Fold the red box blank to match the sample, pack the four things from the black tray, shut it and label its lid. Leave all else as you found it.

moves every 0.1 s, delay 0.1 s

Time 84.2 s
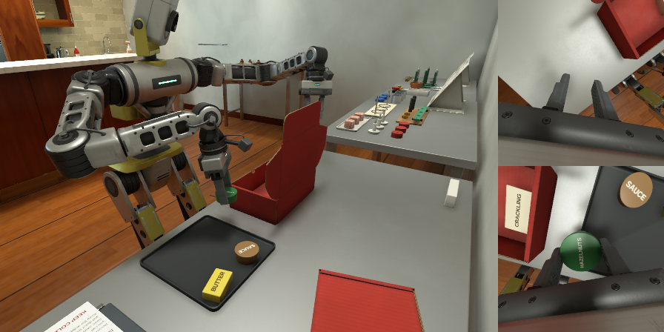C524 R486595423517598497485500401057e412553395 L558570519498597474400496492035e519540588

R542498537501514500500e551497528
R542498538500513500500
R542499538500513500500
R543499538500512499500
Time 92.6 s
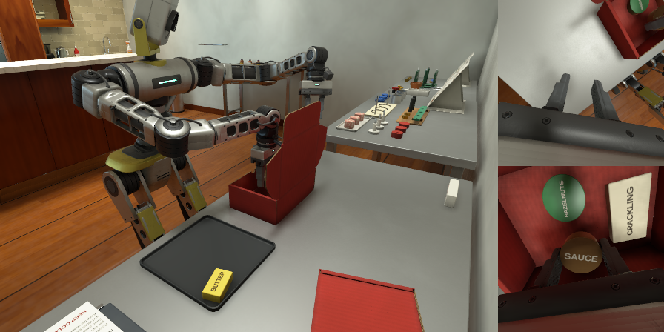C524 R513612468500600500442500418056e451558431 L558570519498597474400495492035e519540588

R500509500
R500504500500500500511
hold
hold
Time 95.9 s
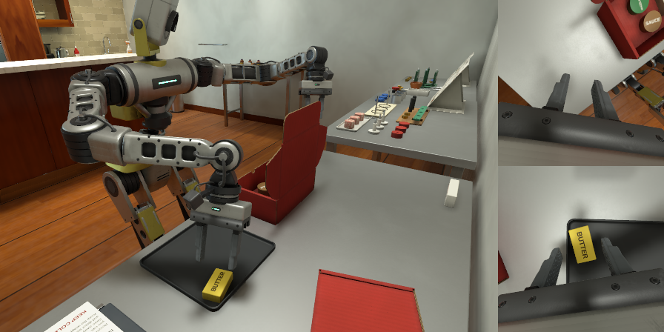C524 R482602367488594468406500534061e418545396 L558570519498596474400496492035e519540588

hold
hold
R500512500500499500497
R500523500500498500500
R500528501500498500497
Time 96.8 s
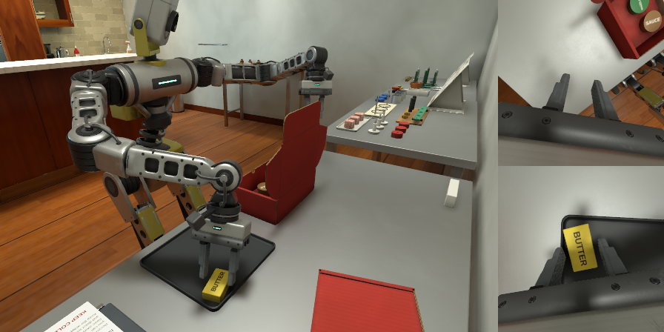C524 R482614367489594468405500532052e418551397 L558570519498596474400495492035e519540588

R500502500
hold
R500500500500500500497
R500500500
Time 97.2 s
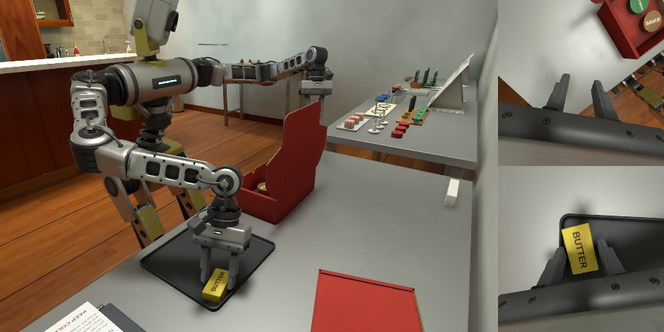C524 R483616367489594468405500532049e419552398 L558570519498596474400495492035e519540588

R500500500500500500497
hold
R500500500500500500497
hold
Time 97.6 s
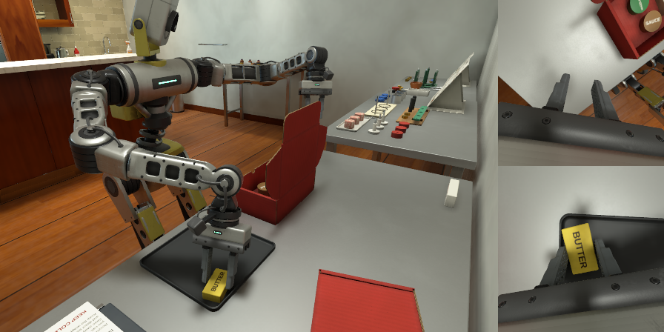C524 R483616367489594468405500532043e419552398 L558570519498596474400495492035e519540588

R500500500500500500497
hold
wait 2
R500477501500499500500
R501455504500498500500
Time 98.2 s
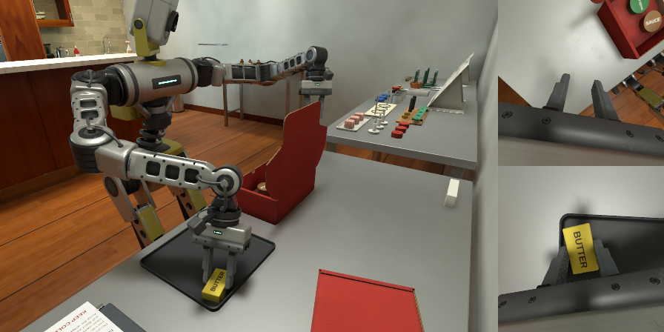C524 R482616367489594468405500532039e419552398 L559570519498597474400495492035e519540588

R502451517500492500500e491476491
R502464533500485500500e489483492 Le500497500
R502478546500480500500e490493495
R503488553500477500500e493496497
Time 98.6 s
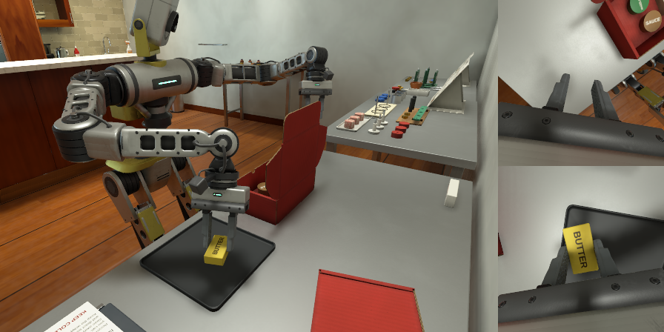C524 R483597377495594466402500517039e415544394 L559570519498597474400495492035e519540588

R504494556500475500500
R504494557500475500500
R504493558500475501500
R505493557500476501500
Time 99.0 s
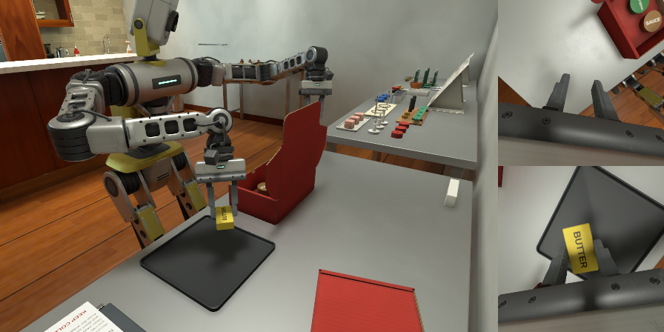C524 R485594401507594466402500481039e413543394 L558570519498596474400495492035e519540588

R509494556501477500500
R514495555501479500500e525498511
R522497552501483500500e534498517
R529497549500487500500e539498522
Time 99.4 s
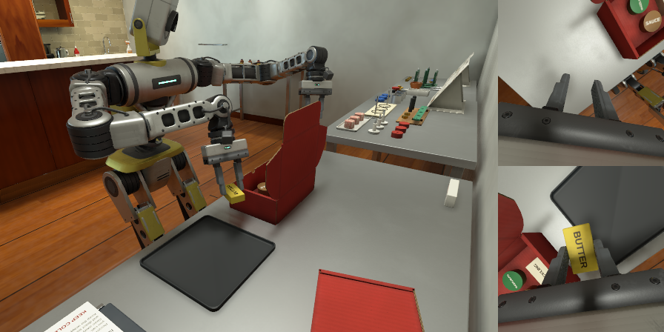C524 R490592424517594470413500451039e421543397 L558570519498597474400496492035e519540588

R533499547500489500500
R534499547500489500500
R534499547501489500500
R534499546501489500500
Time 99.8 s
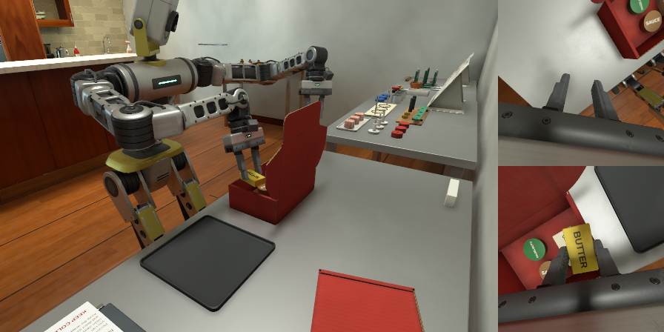C524 R504591444521594473423499437039e437543408 L558570519498597474400496492035e519540588

R534498546500490499500e532497538
R534498547500489499500e530493540
R534500547500489499500
R532504544500490500500
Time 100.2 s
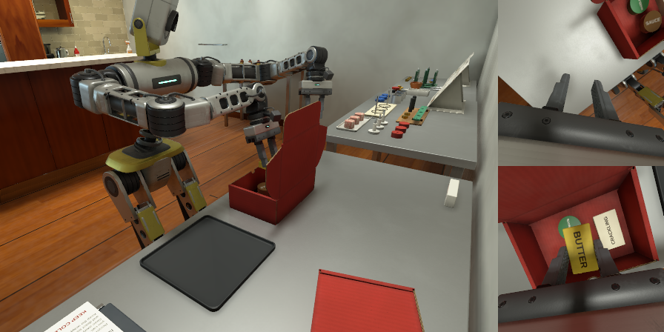C524 R518591464525594477434500425039e451542424 L558570519498597474400496492035e519540588

R525520534500492500500
R517538523500494499500
R508551511
R502553503e497523508
